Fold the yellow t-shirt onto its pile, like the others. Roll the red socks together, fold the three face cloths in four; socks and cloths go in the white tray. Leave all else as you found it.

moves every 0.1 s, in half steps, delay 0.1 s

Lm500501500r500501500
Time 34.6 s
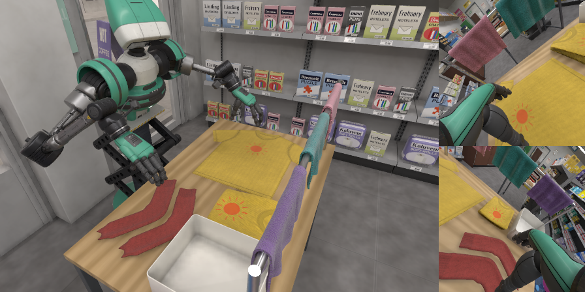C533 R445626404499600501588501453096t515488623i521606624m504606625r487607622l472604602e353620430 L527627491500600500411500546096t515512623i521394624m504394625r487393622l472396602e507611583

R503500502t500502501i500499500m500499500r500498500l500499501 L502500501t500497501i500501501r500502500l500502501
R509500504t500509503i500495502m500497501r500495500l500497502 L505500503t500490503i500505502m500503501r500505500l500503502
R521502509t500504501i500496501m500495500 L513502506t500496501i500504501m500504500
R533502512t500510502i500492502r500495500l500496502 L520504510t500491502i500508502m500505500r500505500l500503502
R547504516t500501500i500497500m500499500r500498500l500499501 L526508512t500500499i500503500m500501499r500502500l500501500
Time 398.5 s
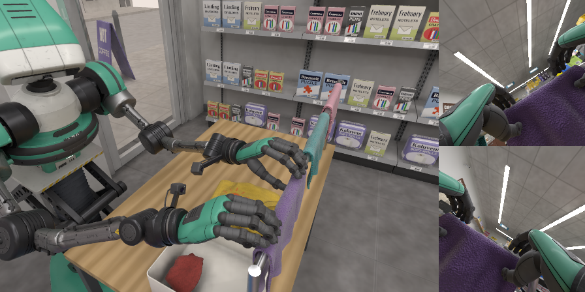C533 R518592320590538476536407491039t515520624i521574625m504575625r488575622l472577609e388623347 L537590354570538439472593525040t515481624i521426626m504426625r487425622l472423610e443622449

hold
hold
hold
hold
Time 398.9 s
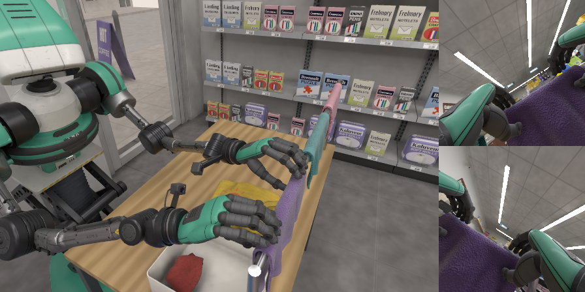C533 R518592320590538476536407491039t515520624i521574625m504575625r488575622l472577609e388623347 L537590354570538439472593525040t515481624i521426626m504426625r487425622l472423610e443622449

hold
hold
hold
hold
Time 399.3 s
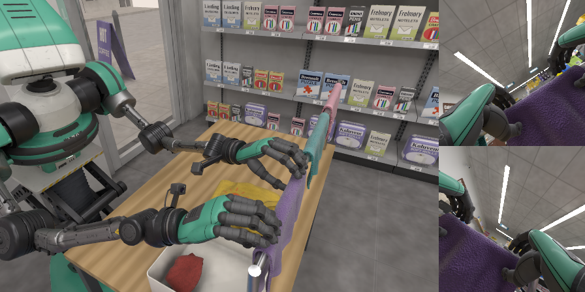C533 R518592320590538476536407491039t515520624i521574625m504575625r488575622l472577609e388623347 L537590354570538439472593525040t515481624i521426626m504426625r487425622l472423610e443622449

hold
hold
hold
hold
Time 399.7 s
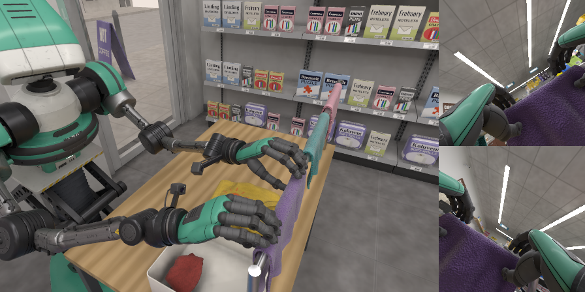C533 R518592320590538476536407491039t515520624i521574625m504575625r488575622l472577609e388623347 L537590354570538439472593525040t515481624i521426626m504426625r487425622l472423610e443622449

hold
hold
Rt500501500r500498500l500498500 Li500501500r500502500l500502500
Rt500505499i500498500m500499500r500495500l500494500 Lt500495499i500503499m500501499r500507500l500507500
Rt500501500m500498500r500499500l500498500 Lt500491499i500506499m500503500r500506500
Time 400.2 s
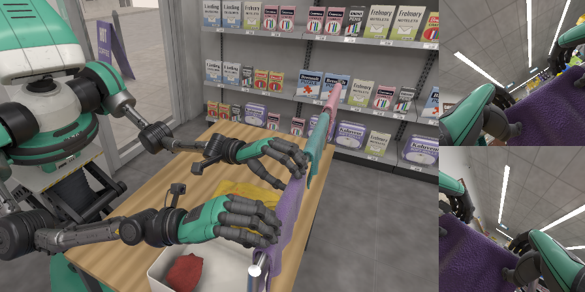C533 R518592320590538476536407491039t515520624i521574625m504575625r488574622l472576609e388623347 L537590354570538439472593525040t515481624i521426626m504426625r487426622l472424610e443622449

Rt500504500m500499500r500496500l500496500 Lt501488498i499506499m500503499
Rt500500501i500498500m500498500r500500499l500501500 Li499505500m500503500r500502500l500502500e507498507
Rt500503500m500499500r500496500l500496500 Lt500493499i500505500m500504500r500503500l500503500
R500500500t500507499i500496500m500497500r500496500l500496500 Lt500498500r500504500
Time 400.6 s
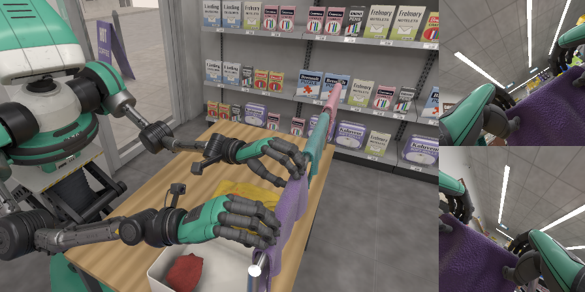C533 R518592320590537476536407491034t515523625i521572625m504573625r488570621l472573609e388623347 L537589354570537439472593524024t516469623i521431625m504429625r487432622l472430610e444622449

Rt500499500i500499500m500499500r500501500l500501500 Lt500501501r500504500l501504500
Rt500499500i500499500m500497500r500501500l500501500 Lt500502501m500502500
R500500500r500502500l500502500 Lt499503501i500502500m500501500r500501500l500500499
Rt500501500i500498500m500497500r500499500l500498500 Lt499504501i500501500r500499500l500497500
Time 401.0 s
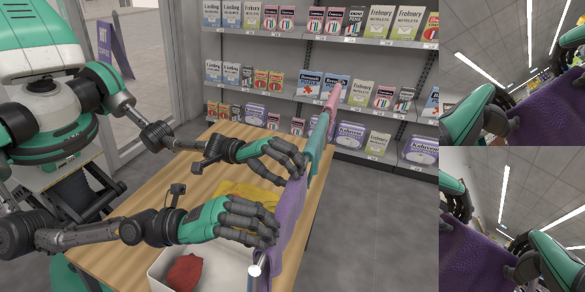C533 R518592320590537476536407491030t515524624i521570625m504570625r488570622l472572609e388623347 L537589354570537439472593524022t516469623i521432625m504432625r487434622l473434610e444622450

R500502500t500504500m499500500r500495500l500495500 Lt499504501r500498499l500496500e507498507
Rt501508498i500496499m500499499 Li500501500
Rt501512497i500494499m500498499r500495500l500496500 Lr500499499
Lt500501500r500499500
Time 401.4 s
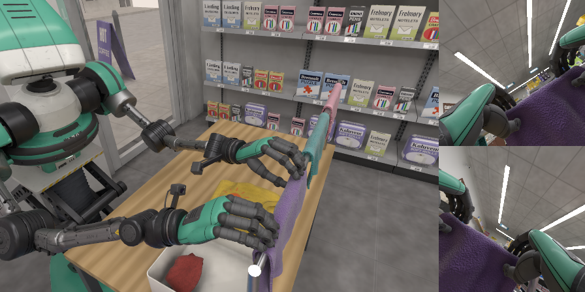C533 R518592320590537476536407491023t516529624i521567625m504568625r488566622l472567609e388623347 L537589354570537439472593524026t515473624i521432626m504432625r487432621l473431609e445621451

Rt500506499l500498500 Lt500499500i500503500m500503500r500501500l500501500
R500502500t500505499m500498500 Lt500495499i500504499m500501500r500506500l500505500
Rt500506499i500495499r500498500 Lt501491498i500506498m500502499
Rm500497500r500497500l500499500 Lt501488497i499507498m500503499l500505500
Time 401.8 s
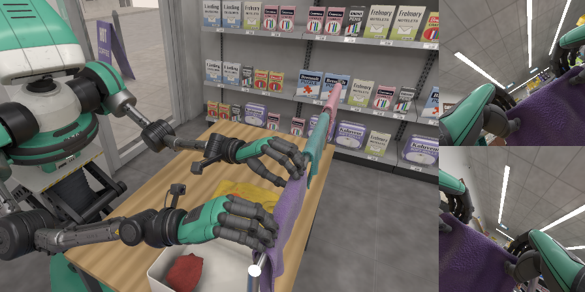C533 R518592320590537476536407491018t516533623i521566625m504567625r487565622l473565609e388623347 L536589354570537439472593524024t515471624i521432626m504432626r487434621l473433609e445621451

Rl500498500 Lt501492498l500502500
Rt500506498i499494498r500496499 Lt500494499
Rt500507498m500497499 Li500506499e506496509
Rl500499500 Lm500503499r500504500l500501500
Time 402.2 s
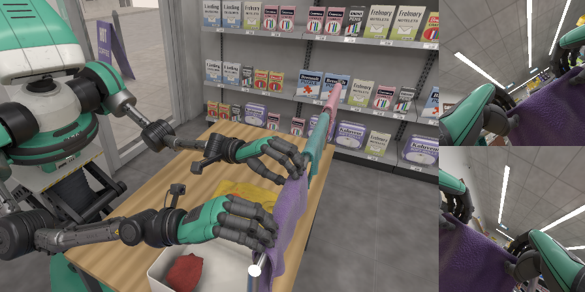C533 R518592320590537476536407491017t516533623i521566625m504567625r487564623l473563609e388623347 L536589354570537439472593524016t516465623i521434625m504433625r487435622l473436609e445621451

Ri500494499 L503504499t500494498i500507499
R501504498
Lm501503499r501504499l500501500
hold
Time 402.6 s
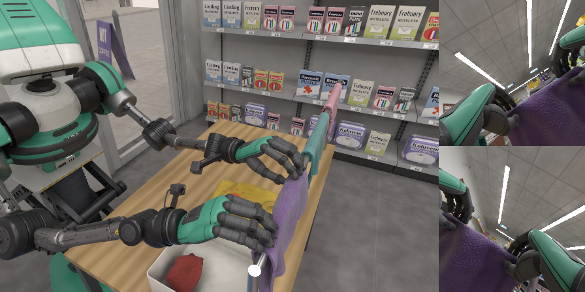C533 R518592320590537476536407491017t516533623i521565625m504566625r487564622l473563609e388623348 L536589354570537439472593524015t516465623i521435625m504434625r487436623l473437609e446621452

hold
hold
hold
hold
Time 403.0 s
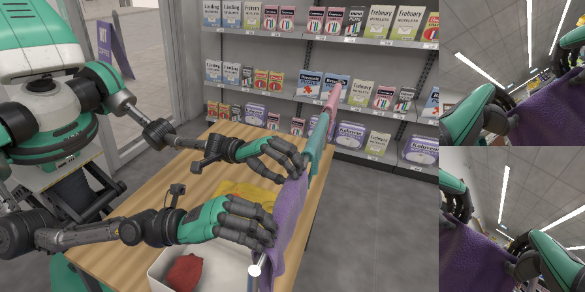C533 R518592320590537476536407491017t516533623i521565625m504566625r487564622l473563609e388623348 L536589354570537439472593524015t516465623i521435625m504434625r487436622l472438609e446621452

hold
hold
hold
hold
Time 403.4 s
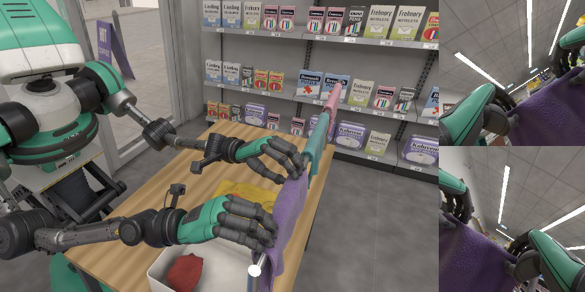C533 R518592320590537476536407491017t516533623i521565625m504566625r487564622l473563609e388623348 L536589354570537439472593524015t516465623i521435625m504434625r487436622l472438609e446621452

hold
hold
hold
Rm500497499
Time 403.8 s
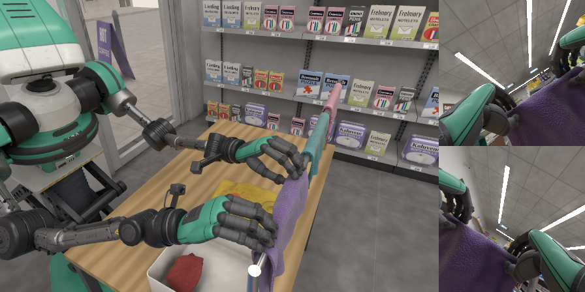C533 R518592320590537476536407491017t516533623i521565625m504566625r487564622l473563609e388623348 L536589354570537439472593524015t516465623i521435625m504434625r487436622l472438609e446621452

hold
R500502500 L503504499
R500500500 L500502500
R500498500 L500500500e510496511
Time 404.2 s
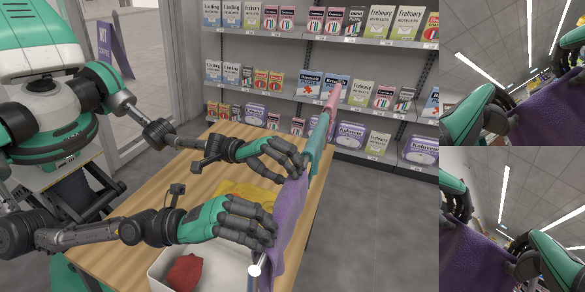C533 R518592320590537476536407491017t516534623i521565625m504566625r487564622l473563609e388623348 L536589354570537439472593524015t516465623i521435625m504434625r487436622l472438609e446621452

R497498501 L500498500
hold
R497498501r500497499 L499500502
R497500501 L499500502i500504499m500502500
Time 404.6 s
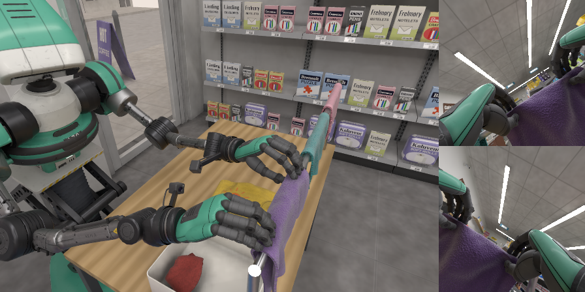C533 R517592320590537476536407491014t516535623i521563625m504565625r487563622l473563609e387623347 L536588354570537439472593525012t516464622i521438625m505436624r488438622l472438609e447620454

R497500501i500496499m500497500 L499500502t500495499l500501500
R499500502t500505499r501497500l500499500 L497500501i500503499r500503500
R499500502 L497500501i500504499
R498500503t500505499i500497499 L497498501t500497499m500502499l500501500
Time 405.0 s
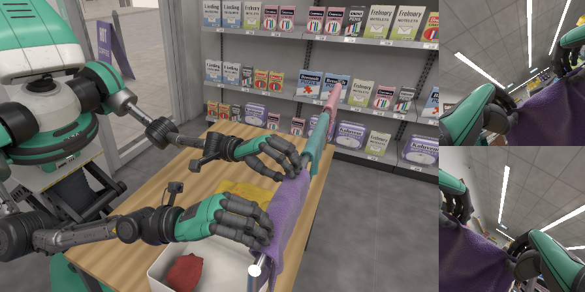C533 R517591320590537476536407491011t516537622i521561624m504565625r487562622l473562609e387623347 L535588355570538439472593525008t516461622i521439625m505436625r488439622l472439609e448621455

R496500502m501497499r500496499l500499500 L497498501t500497499r500503499
R497498501i500497500 L496498502
R497498501t500504499m500497499l500499500
Rm500497499 L496500502
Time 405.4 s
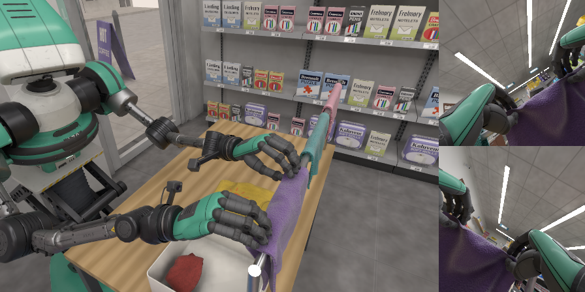C533 R516591321590537476536407491008t516539622i521560625m504564625r487561622l473561609e386624347 L535588355570538439472593525007t516460622i521440624m505438624r487441622l472439609e448621455

R496500502t500504499i500496499m500497499l500499500 L496498502m500501500
R496500502m500497499r500497500l500498500 L496498502i500503499
R496498502t500504499 L497498501
R496498502 L497498501t500497499m500501500l500501500
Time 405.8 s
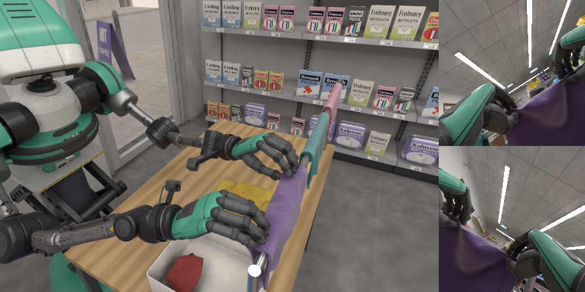C533 R515591321590537476536407491005t516540622i521560625m504562625r487559622l473560609e386624347 L534588355570538439472593525006t516460622i521440624m505438624r487441622l472439609e448621456

R496498502i499496499 L496498502
Rm500497500 L496498502
R496496502 L496498502r500501500
Ri500495499r500499500l500499500 L496496502
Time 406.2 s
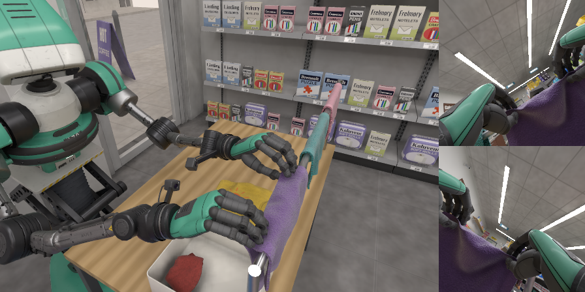C533 R515591321590538476536407491005t515541622i521560625m504561625r487557622l473559609e385625347 L533587355570538439472593525005t516460622i521441624m505438624r487442622l472440609e448622457

R496498502t501505499m500497499r500498500 L496496502
R496498502 L496496502
R496498502i500495498l500499500 L496498502t500497499
R496498502t501506498i500494498m500497499r500499500 L496498502
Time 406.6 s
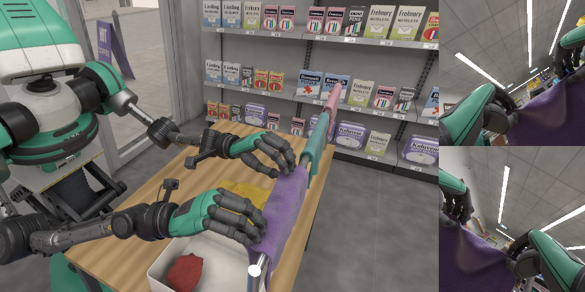C533 R514590322590537476536407491004t515541623i521560625m504561625r487556622l473558609e385625347 L533587356570538439471593525005t516460622i521441624m505438624r487442622l472440609e448622457

R496498502l500499500
L497498501
hold
hold
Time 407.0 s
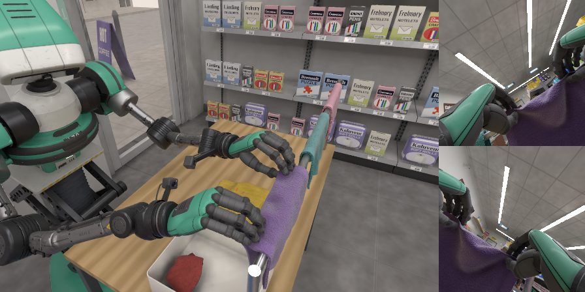C533 R514590322590537476536407491004t516541623i521559625m504560625r487555622l473557609e384626346 L532587356570538439472593525005t516460622i521441624m505438624r487442622l472440609e448622458

hold
hold
Rm501496499
hold
